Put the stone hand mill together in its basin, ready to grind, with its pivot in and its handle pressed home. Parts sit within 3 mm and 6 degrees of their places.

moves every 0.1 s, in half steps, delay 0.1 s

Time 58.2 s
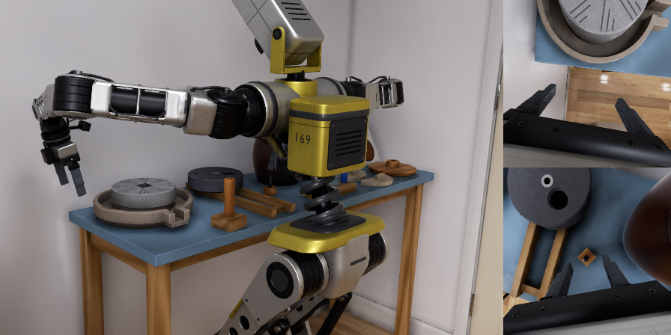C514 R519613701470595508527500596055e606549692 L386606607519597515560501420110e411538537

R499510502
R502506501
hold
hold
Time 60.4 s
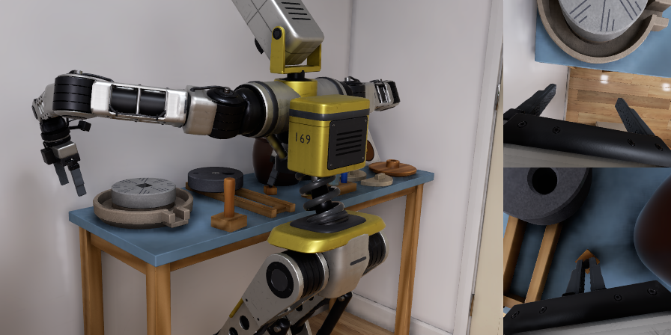C514 R519625701470595508527500596011e604551694 L386606607519597515560501420110e411538537

R500468500
R500452500
R500444500
R500448500
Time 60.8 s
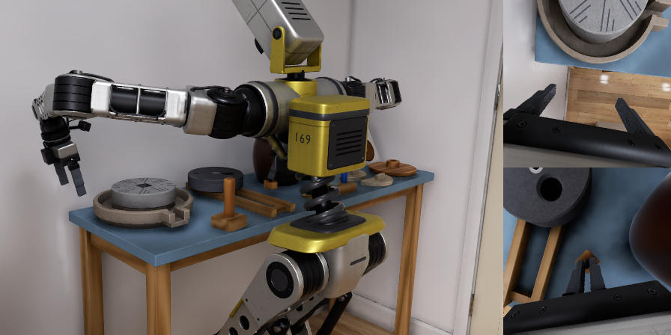C514 R519618701470595508527500596011e606549692 L386606607519597515560501420110e411538537

R500462500
R499480502
R500492500
hold
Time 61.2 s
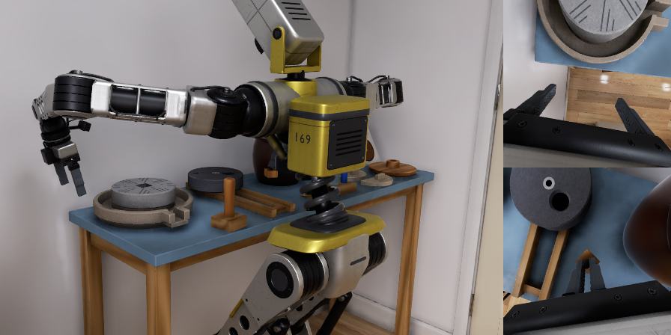C514 R519611701470595508527500596011e606548692 L386606607519597515560501420110e411538537

hold
hold
R493490496
R484478489500498500500
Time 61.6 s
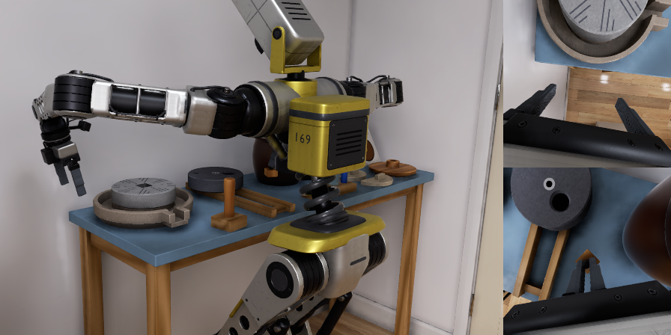C514 R518610701470595508527500596011e606548692 L386606607519597515560501420110e411538537

R463462477500494500500
R440454463500492500500e443480532 Le500500500
R421460449500490500500
R410474442500488500500
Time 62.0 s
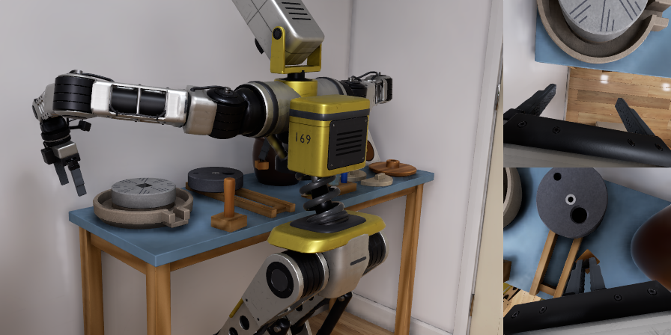C514 R506601693470595507521500598011e594545699 L386606607519597515560501420110e411538537

R406488441500486500500
R404496440500486500500
R405498439499488502500e386492516
R405500439499488502500e385490504
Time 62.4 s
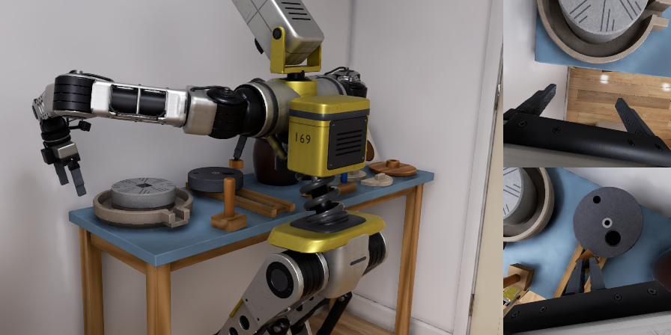C514 R485599680470595504512500599011e569543704 L386606607519597515560501420110e411537538

R406500441499486502500e385492495 Le502498501
R406500441500486500500
R405496439499488502500
R405502439499488502500
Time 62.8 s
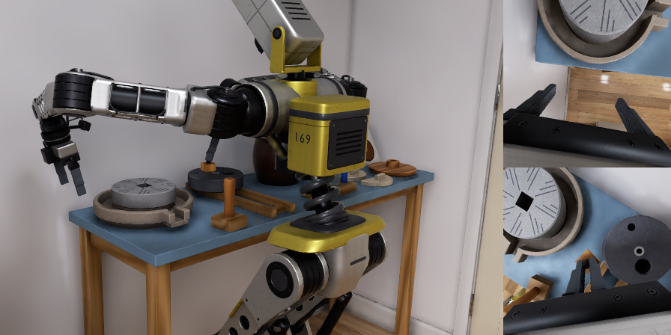C514 R465600666470595500502500600011e544542702 L386606607519597515560501420110e411537538

R404500440499486502500
R406500441500486500500
R406500441500488500500
R408500442501488502500
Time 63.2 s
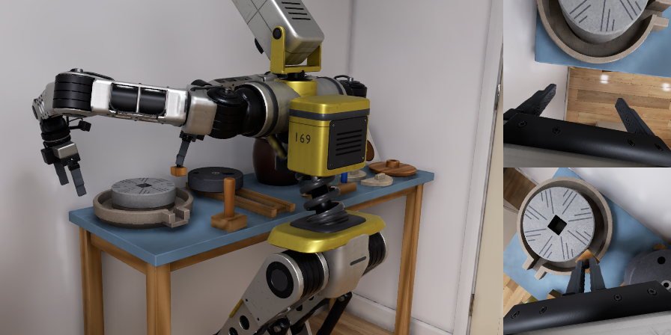C514 R444600653470595497492501600011e522543691 L386606607519597515560501420110e411537538

R415500447501488502500
R425498455499490502500
R441498465499492502500
R459502476499494502500
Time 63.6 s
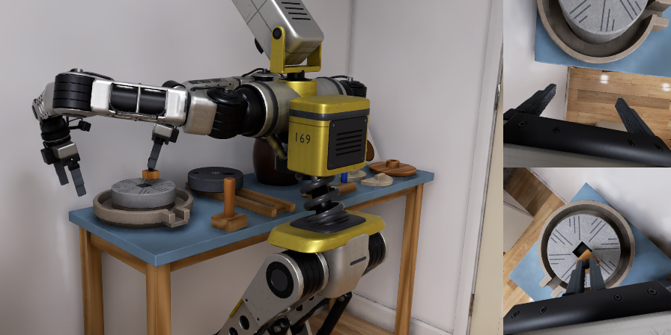C514 R428599643470595495484500599011e508545679 L386606607519597515560501420110e411537538

R478508488
R491512495
R496512501
R498510501
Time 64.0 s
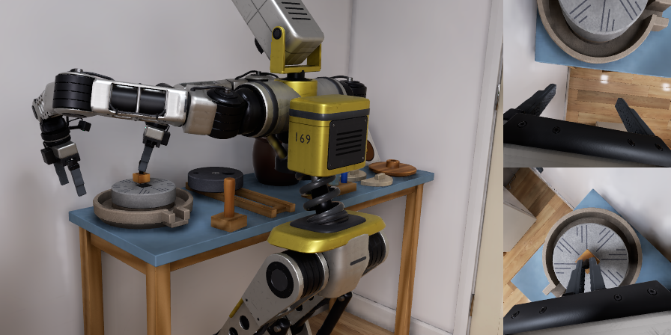C514 R424602641469595494483501599011e506546676 L386606607519597515560501420110e411537538

hold
hold
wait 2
R502500501500498500500
R502502501
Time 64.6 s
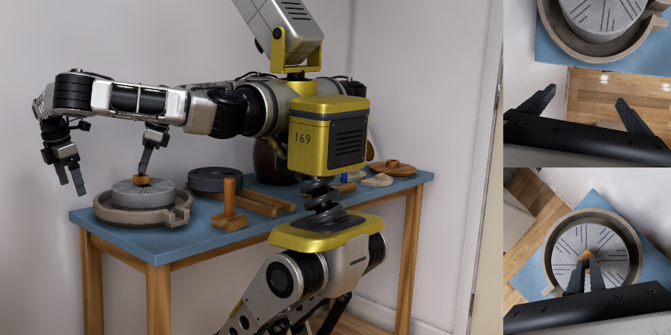C514 R424602641469595494483500598011e506547676 L386606607519597515560501420110e411537538

R502508501
R500514500502500501500
R500520500
R501524498
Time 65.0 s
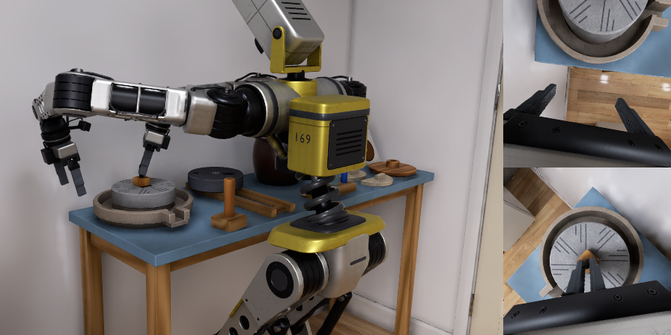C514 R425604641469595495482500598011e506547676 L387606607519597515560501420110e411537538

R501536498
R500544500
R502550499
R502546499
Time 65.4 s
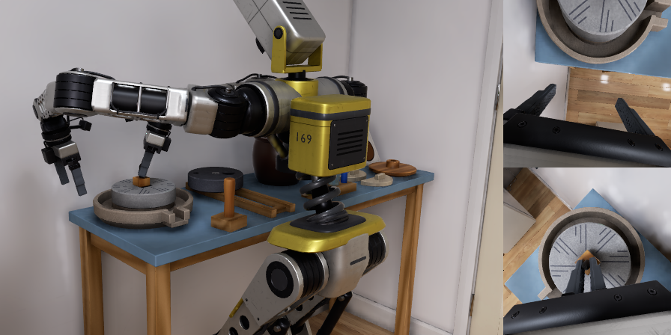C514 R424605641466594495482499598011e506548677 L387606607519597515560501420110e411537538

R502546499
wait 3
R502542499 L496502501
R502534499
R502526499500500492500
R502514499
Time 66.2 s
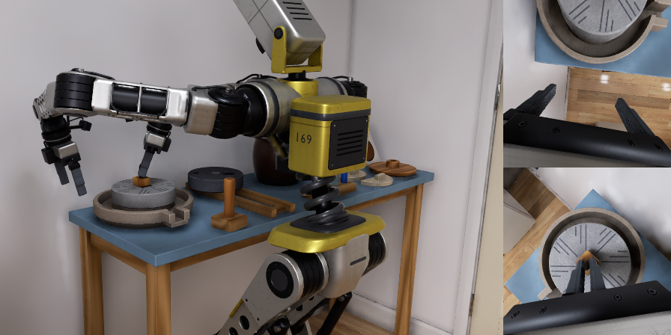C514 R424605641467594495482499598011e506548677 L387606607519597515560501420110e411537538

R502502499
R502492499
R500484500
R498486499
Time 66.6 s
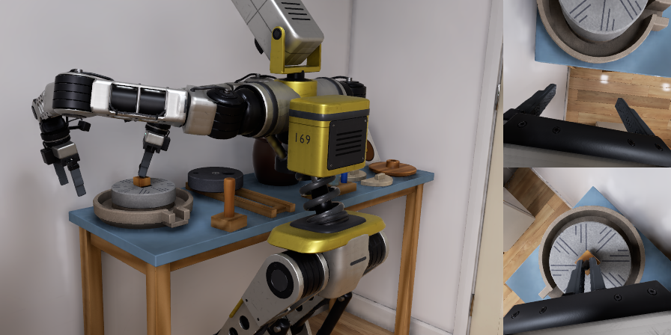C514 R424604641469595495482500598011e506547676 L386606607519597515560501420110e411537538

R500494500
hold
R500498500
hold
